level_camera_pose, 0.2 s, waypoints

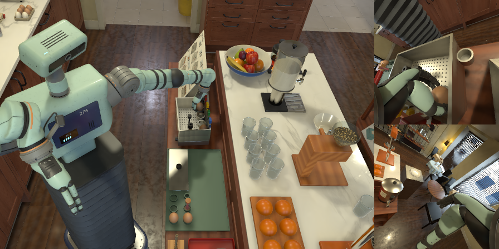R -238 683 388, 0 100 0, 66 0 -75, 81, tips 13 -10 103, 18 89 104, 3 90 105. L 139 1318 1337, 22 95 22, 59 -31 75, 44, tips 12 -10 104, 18 -66 105, 3 -68 105. Base. Camera 1420, 4 74 67, 100 -5 0
R440671347500600500566500425081t500500500i500500500m500500500 L535829584522595522559469575044t500500500i500500500m500500500 B500500500

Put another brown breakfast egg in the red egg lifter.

L535829584522595522559469575046t500502500i500497500m500499500 B501500499
